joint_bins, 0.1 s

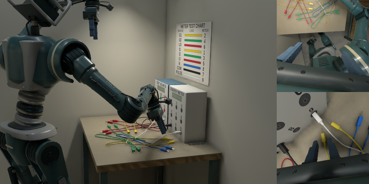R joints 22 49 -29 102 30 -95 89, 456 -406 49, 19 -35 -92, -89 -45 -1, 26. L joints 143 -4 -88 76 -33 92 -144, 256 -132 507, -8 -12 -99, -76 -63 14, 110. Torso joints 481. Base. Camera -770 -1243 520, 76 62 -19, 63 -77 1

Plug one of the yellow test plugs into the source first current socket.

126 127 127 123 126 133 128 60 128 128 128 128 128 128 128 255 128 128 128 128
